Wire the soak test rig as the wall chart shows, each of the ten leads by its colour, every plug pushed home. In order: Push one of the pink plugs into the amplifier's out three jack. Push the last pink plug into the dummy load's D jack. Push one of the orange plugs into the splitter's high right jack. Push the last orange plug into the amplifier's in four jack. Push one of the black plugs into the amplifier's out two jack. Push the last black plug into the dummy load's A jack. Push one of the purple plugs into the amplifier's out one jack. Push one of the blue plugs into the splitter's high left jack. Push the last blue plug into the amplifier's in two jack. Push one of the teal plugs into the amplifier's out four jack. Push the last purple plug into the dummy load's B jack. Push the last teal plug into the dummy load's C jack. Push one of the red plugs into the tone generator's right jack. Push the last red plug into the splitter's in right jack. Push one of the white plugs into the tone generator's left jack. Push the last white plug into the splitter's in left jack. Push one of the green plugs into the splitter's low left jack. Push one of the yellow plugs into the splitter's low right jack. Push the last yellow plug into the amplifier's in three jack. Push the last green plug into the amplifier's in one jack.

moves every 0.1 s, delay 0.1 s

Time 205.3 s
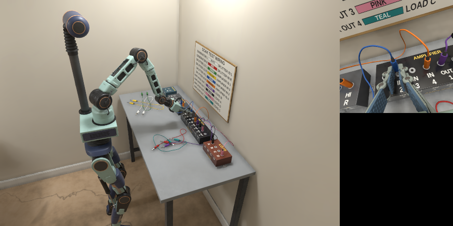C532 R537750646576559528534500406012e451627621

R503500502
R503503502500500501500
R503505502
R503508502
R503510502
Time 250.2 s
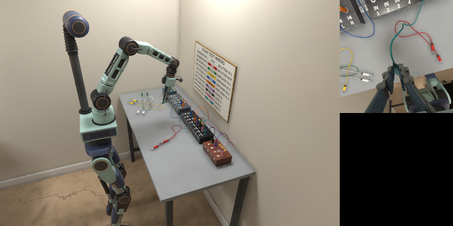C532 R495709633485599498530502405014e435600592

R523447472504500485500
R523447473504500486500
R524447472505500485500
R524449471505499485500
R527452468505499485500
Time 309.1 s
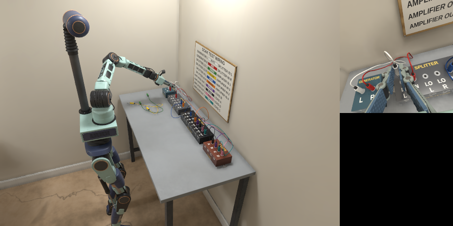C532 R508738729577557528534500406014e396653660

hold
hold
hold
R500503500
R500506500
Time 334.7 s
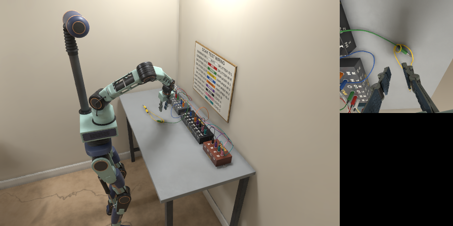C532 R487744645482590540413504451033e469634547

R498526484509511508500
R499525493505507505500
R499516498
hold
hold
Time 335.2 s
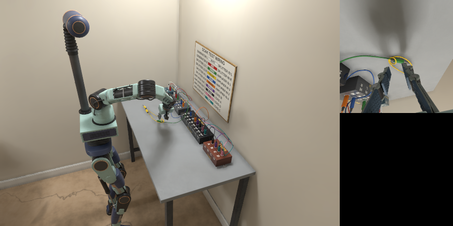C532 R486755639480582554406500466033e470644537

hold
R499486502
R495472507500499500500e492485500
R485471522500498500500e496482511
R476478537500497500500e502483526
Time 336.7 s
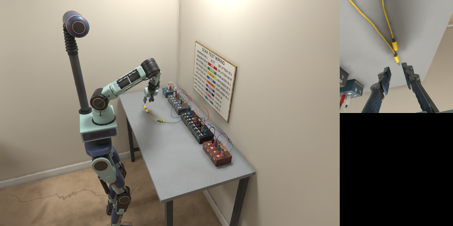C532 R453748688474582551410500456033e472634585

R500514500
R500505499
hold
hold
R493506514500498500486
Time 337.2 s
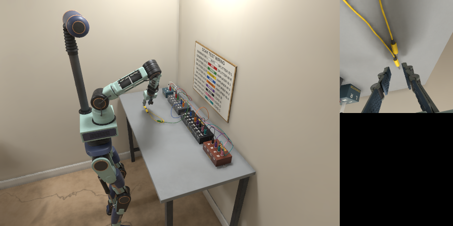C532 R452754690475582552410500456033e474637590

R486513527
R484521530500498500500
R487525524500498499500
R493524514
R498519506
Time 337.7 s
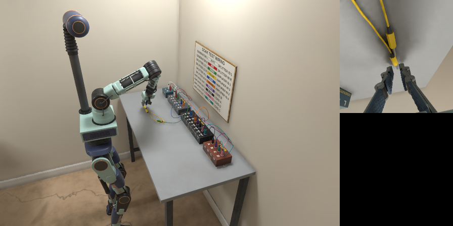C532 R446763701473582550412500452019e473644604

R502510497
R505502492
R506502490500500500500
R506502489
R504502492
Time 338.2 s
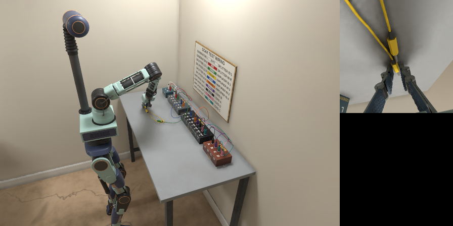C532 R447768700473581551412500452019e475648602

hold
R500502499
R500502499499500499481
hold
hold
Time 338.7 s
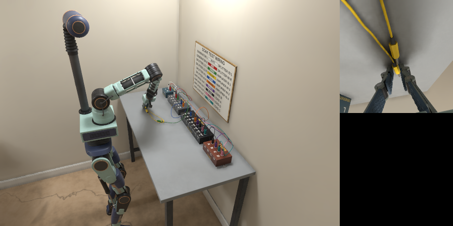C532 R447768699473582551412500452016e475647603

R502502500500500500500
hold
hold
R501502500
hold
hold
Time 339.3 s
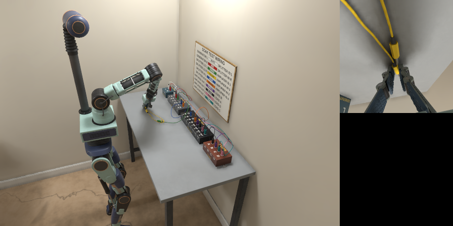C532 R448768699473582551412500452014e475648602

R501486500
R501469499e496480487
R502455496
R504452492
R507450489501499501500
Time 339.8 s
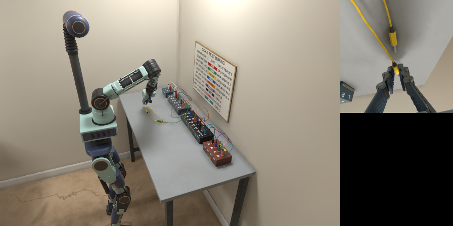C532 R449751697474582551412501453014e472636595

R508451485502499502500
R511452482504500503500e502491452
R512455480506500504500e504498447
R514457478507500505500e502501447
R515456476507500505500e499503447
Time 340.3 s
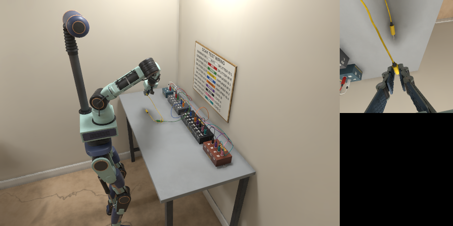C532 R455725687471576557412501453014e470629570

R515457475506499504500e497506450
R515457475506500504500e495507453
R516457475506500504500e493508455
R516456475507500504500e492509458
R516457476507500504500e492509463
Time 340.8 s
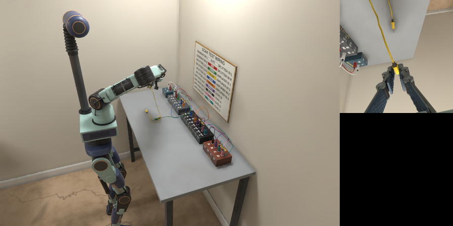C532 R463701673467568566411501454014e466631545

R516456475507500504500e491510466
R514455476506499504500e490509471
R513454479506499504500e491507476
R512452482507500504500e492506480
R511452484507500504500e493505484
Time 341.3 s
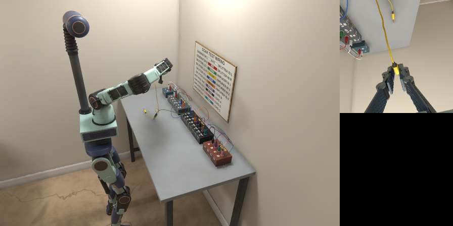C532 R471677661463557573411501454014e460634530

R509450486507500504500e494503488
R508449488507500504500e495501492
R506449491506500504500e496500495
R504449494506500504500e498498499
R502448497507500504500e498496501
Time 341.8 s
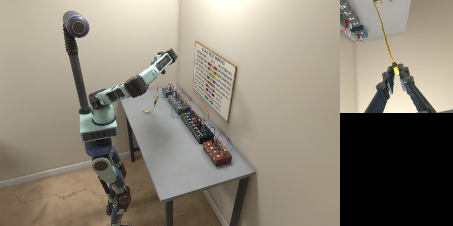C532 R474649655460546579411500455014e457633526

R501448498507500503500e499495503
R500448499507500503500e500495505
R500448500507500504500e500494507
R500448500507500504500e500494508
R500448499507500503500e500493509
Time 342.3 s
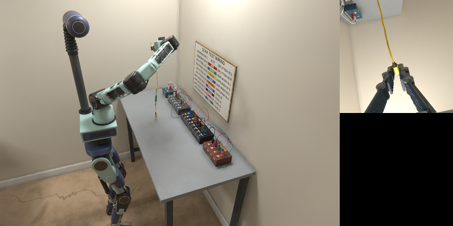C532 R475620654458533584410501455014e456629529

R500449499507500504500e501492510
R500449500506501504500e501491511
R499447501507501503500
R498448503507500503500
R493453508505500503500
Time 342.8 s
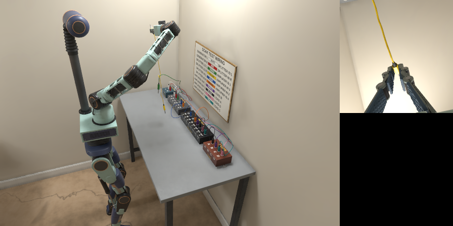C532 R474591654457521588410501456014e456623537

R489459514503500502500
R486473518502500500500e498489517
R486486517501500499500e499494512
R492495510
hold
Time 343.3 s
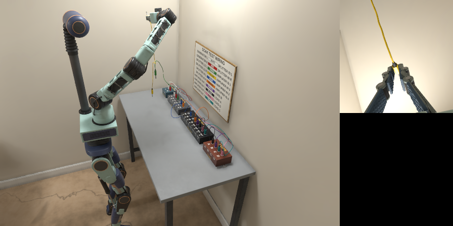C532 R468579662457519588410501456014e455617545

hold
hold
hold
R500500501
hold
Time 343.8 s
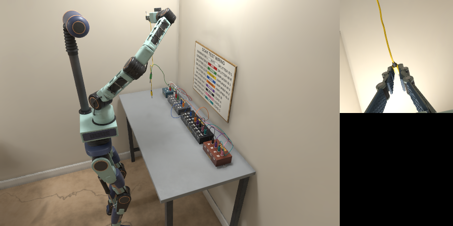C532 R469579662457518588410501456014e455618545

hold
hold
hold
hold
hold
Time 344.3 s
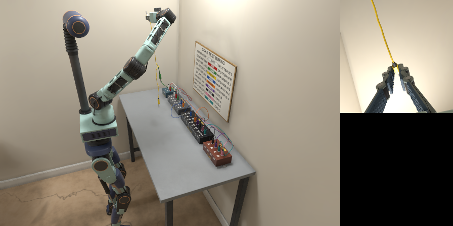C532 R469579662457519588410501456014e455618545

hold
hold
hold
hold
hold
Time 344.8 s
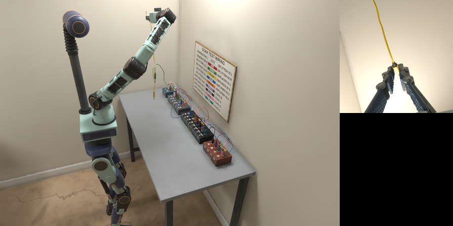C532 R469579662457519588410501456014e455618545

hold
hold
hold
hold
hold
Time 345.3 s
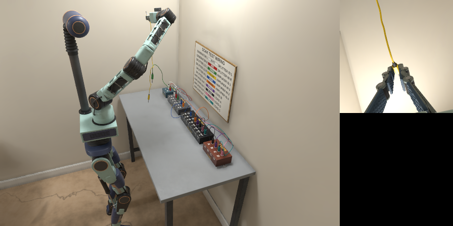C532 R469579662457519588410501456014e455618545

hold
hold
hold
hold
hold
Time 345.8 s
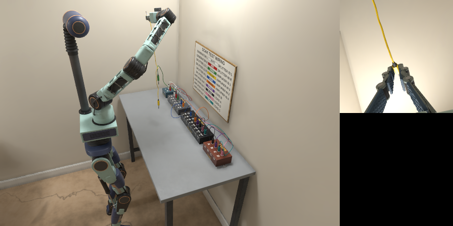C532 R469579662457519588410501456014e455618545

hold
hold
hold
hold
hold
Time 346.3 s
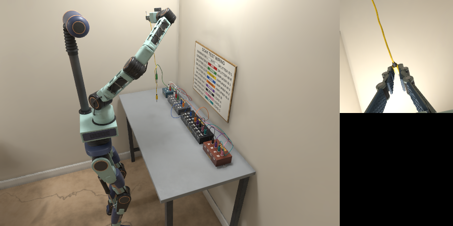C532 R469579662457519588410501456014e455618545

hold
hold
hold
hold
hold
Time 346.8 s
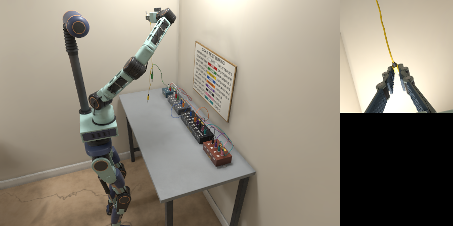C532 R469579662457519588410501456014e455618545

hold
hold
hold
hold
hold
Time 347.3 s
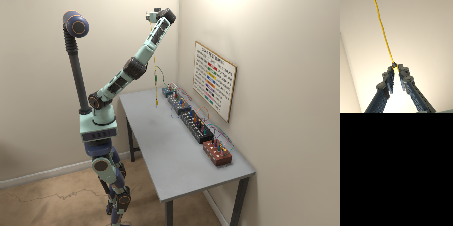C532 R469579662457519588410501456014e455618545

hold
hold
hold
hold
hold
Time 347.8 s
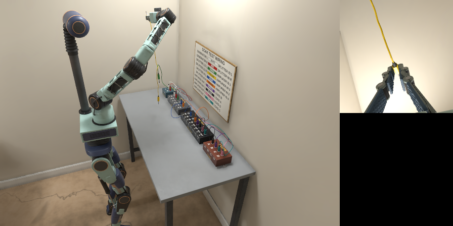C532 R469579662457519588410501456014e455618545

hold
hold
hold
hold
hold
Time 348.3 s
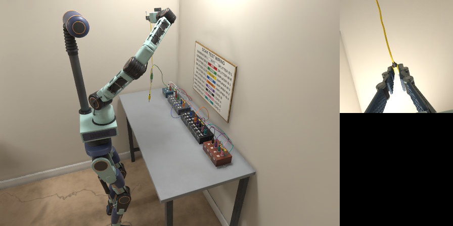C532 R469579662457519588410501456014e455618545

hold
hold
hold
hold
hold
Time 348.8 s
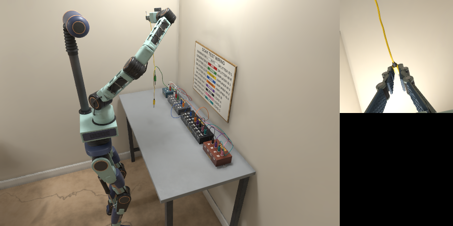C532 R469579662457519588410501456014e455618545

hold
hold
hold
hold
hold
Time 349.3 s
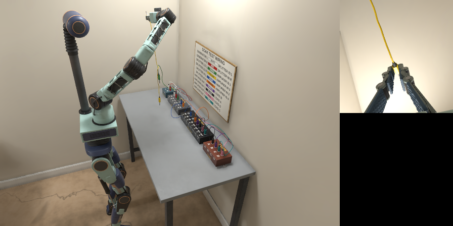C532 R469579662457519588410501456014e455618545

hold
hold
hold
hold
hold
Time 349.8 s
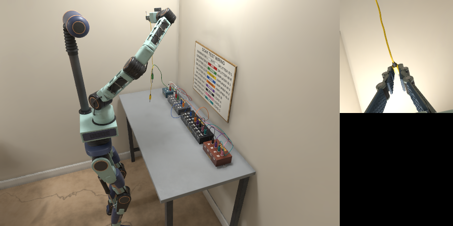C532 R469579662457519588410501456014e455618545

hold
hold
hold
hold
hold
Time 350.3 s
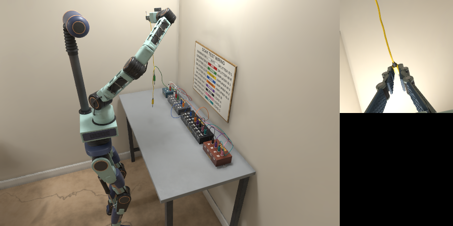C532 R469579662457519588410501456014e455618545

hold
hold
hold
hold
hold
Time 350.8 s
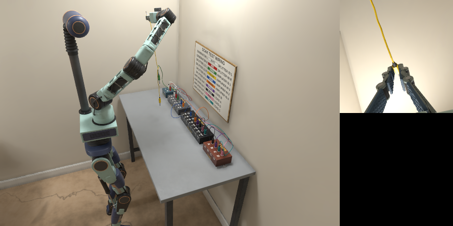C532 R469579662457519588410501456014e455618545

hold
hold
hold
hold
hold
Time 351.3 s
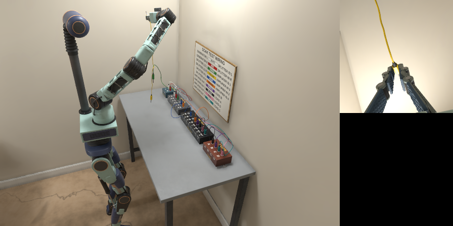C532 R469579662457519588410501456014e455618545

hold
hold
hold
hold
hold
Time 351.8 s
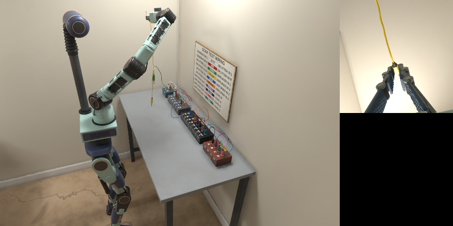C532 R469579662457519588410501456014e455618545

hold
hold
hold
hold
hold
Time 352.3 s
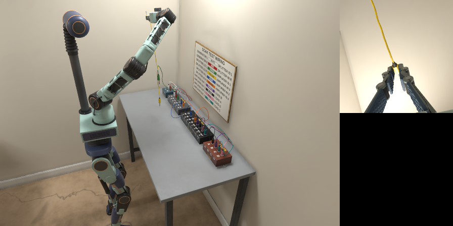C532 R469579662457519588410501456014e455618545

hold
hold
hold
R498539508
R495574515e511528470
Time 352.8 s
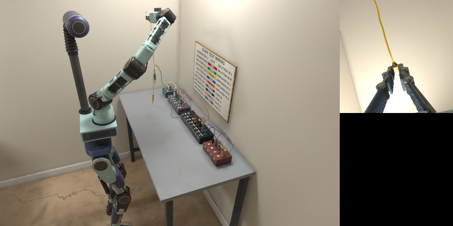C532 R468585663457519588410501456014e455619542

R501531499e505515482
R510456475e492485510
R503463482e492484512
R491532515e504510492
R495545521
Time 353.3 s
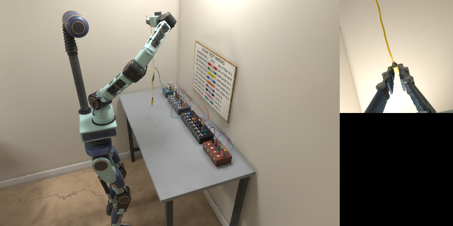C532 R468591662457519588410502456014e456622539

R505485493
R506450477
R495502500e500499501
R491553526e511520487
R499512514e505505500
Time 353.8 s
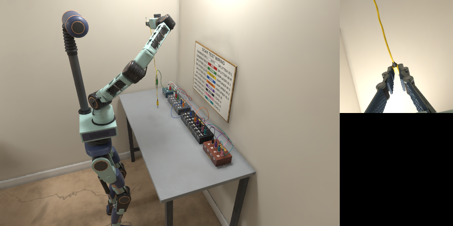C532 R468595665457518588410501456014e457624537

R504445491e493478524
R499443487
R498478497
hold
hold
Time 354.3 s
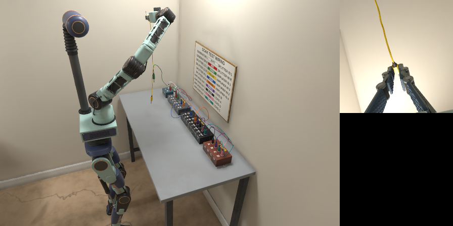C532 R469579662457519588410501456014e455617545

hold
hold
R500500500
hold
hold
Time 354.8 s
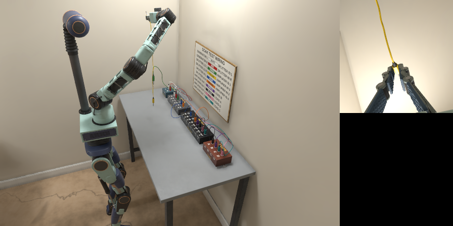C532 R469579662457518588410501456014e455617545

hold
hold
hold
hold
hold
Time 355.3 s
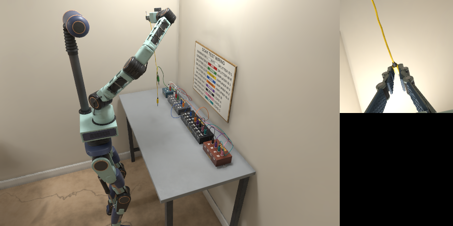C532 R469579662457519588410501456014e455617545

hold
hold
hold
hold
hold
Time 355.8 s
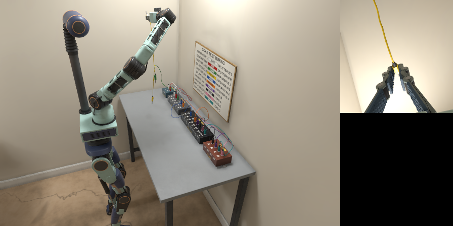C532 R469579662457519588410501456014e455617545

hold
hold
hold
hold
hold
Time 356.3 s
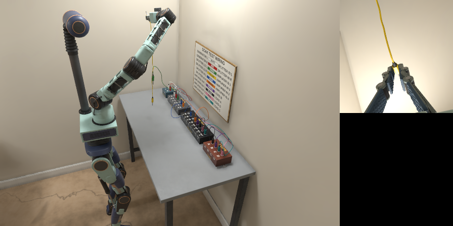C532 R469579662457519588410501456014e455617545

hold
hold
hold
hold
hold
